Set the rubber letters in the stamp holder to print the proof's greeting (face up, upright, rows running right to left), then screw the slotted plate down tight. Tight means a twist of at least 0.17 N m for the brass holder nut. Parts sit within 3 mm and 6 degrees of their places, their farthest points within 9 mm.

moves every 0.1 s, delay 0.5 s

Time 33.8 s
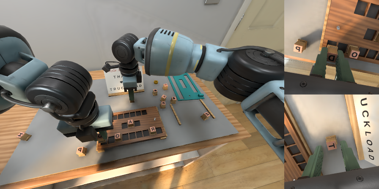C547 R488589332500600500489500599034e558534300 L468585284500600500598500519017e394506278 E500547

R500500500
hold
hold
hold
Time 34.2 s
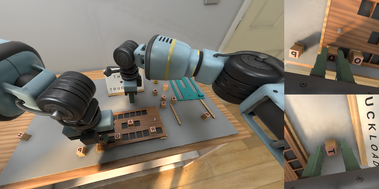C547 R489594332500600500489500599034e558536300 L467590284500600500598500519017e394510281 E500547

hold
L500502500500500500517
hold
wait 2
R500495500 L500496500
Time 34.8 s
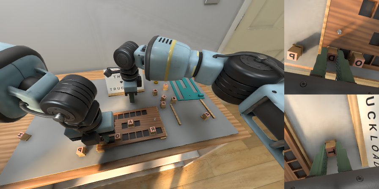C547 R489594332500600500489500599017e558537300 L468591284500600500598500519017e394511281 E500547

R500487500 L500489500
R501479499 L498483500
R503473496500499500500 L495478501500501499500
R508473489e512483499 L483480501500502499500e477506485
R515482480500498500500e523486499 L466488502500505500500e463516477
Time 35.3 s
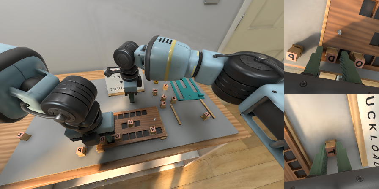C547 R489594332500600500489500599017e558537300 L468592284500600500598500519034e395512281 E500547

R522491472500496500500e532492498 L451495503499507500500e453520465
R526498465499496500500e535497498 L441498503499508500500
R524501468499496500500 L437500503500509500500e451532447
R519504475499497499500 L436500503500509501500e458535446
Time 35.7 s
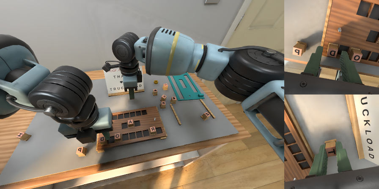C547 R489586332500600500488500599017e559533299 L466585284500600501598500519034e392509278 E500547

R511505485 L435500504500509501500e466531444
R505506493 L435501504500509501500e474528445
R501503499500499500500 L436501504500509500500e483525450
R500502500 L437502504500509500500
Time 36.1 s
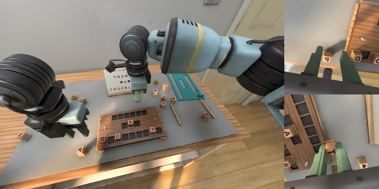C547 R497581320499600501484499599017e572529298 L447581285501600500600499510034e373517264 E500547

L445504504500508501500
L458508503500506501500
L475510502500504501500
L489510501
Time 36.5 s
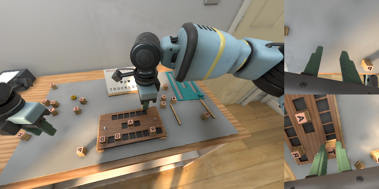C547 R503583313500600500481500598017e578529298 L423581286501600500600499498034e358531240 E500547

L497506501
hold
hold
hold
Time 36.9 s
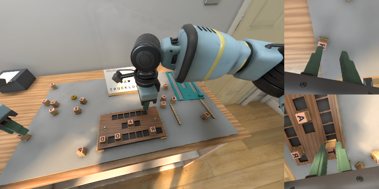C547 R503583313500600500480500598017e579529298 L397583288501600500599499485034e354539224 E500547

R500506500 L499506500
R500512500 L498511500
R500515500 L498514500500499500500
R500514500 L499513500
R500512501 L500511500
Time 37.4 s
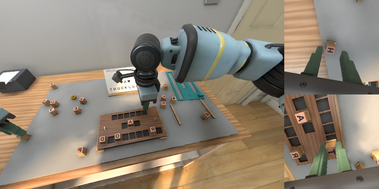C547 R503583313500600500480500598017e578529298 L394586288500600500599500484034e354540222 E500547

R500509501 L500507500500500500466
R500507500 L500503500
R500507500 L500501500
hold
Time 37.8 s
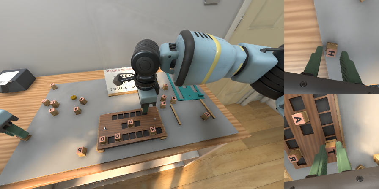C547 R503587313500600500480500598017e578532298 L393590288500600500599500484034e354541222 E500547

hold
hold
hold
hold
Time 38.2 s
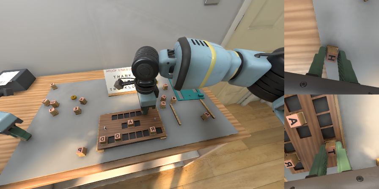C547 R503591313500600500480500598017e578534298 L393593288500600500599500485025e354541222 E500547

R500501500500500500517
hold
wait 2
R500496500 L500496500
R500489500 L500488500
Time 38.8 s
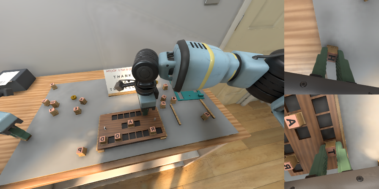C547 R503593313500600500480500598017e578535298 L393593288500600500599500485017e354541222 E500547

R501482502500499500500 L502479500500501500500
R503478504500496500500 L505472501500502500500
R509480511500487500500 L515474504500505500500
R517487523500474500500e511495497 L530482508500510500500
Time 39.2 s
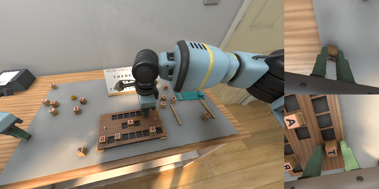C547 R503593313500600500480500598034e578535298 L393593288500600500599500485017e354541222 E500547

R523495532500465500500e513500497 L543491511500514500500
R526499537500460500500e512503497 L549497512500516500500e511478541
R527500537501457500500e510505498 L550500511499517500500e515475544
R527499538501457500500e508503498 L550499511500517499500
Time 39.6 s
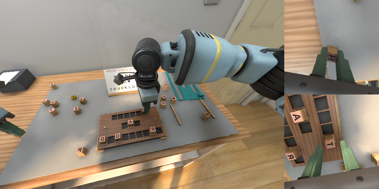C547 R504585315500600500475500597034e579532298 L395584288500600500598500483017e354540223 E500547

R527501537501457500500e505502499 L551500511500517499500
R527501537501458500500 L550500512500517499500
R527503536500459500500 L550501512500517500500
R523504532501463500500 L552499513500518500500
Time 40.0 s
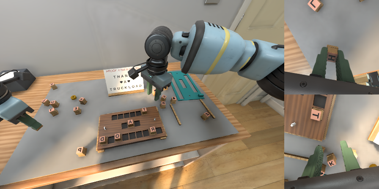C547 R514583328500600500430500572034e583531297 L413580293499600500593501462017e357533237 E500547

R517509525501471500500 L555500513500519499500
R510510515501482500500 L557500513500519499500e543490541
R504509507500492500500 L558500514501519499500e549492539
R501506501 L559500514501520500500e550493535
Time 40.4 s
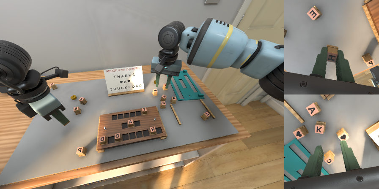C547 R525583344500600500402500518034e586533296 L435580298500600500580500440017e367524257 E500547

L557500513500520500500e552498531
R500500500501500500500 L557500513500519499500e553499526
L556501513500519499500
L548502512501516499500
